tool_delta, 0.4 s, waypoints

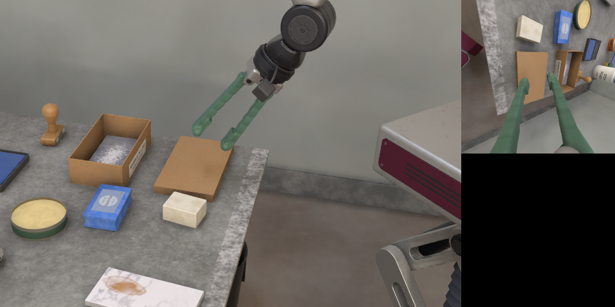R 1 585 1020, -52 84 12, -85 -51 -9, 42. Camera 689, 3 52 85, 100 -5 0

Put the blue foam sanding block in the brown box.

R531549524510507466516
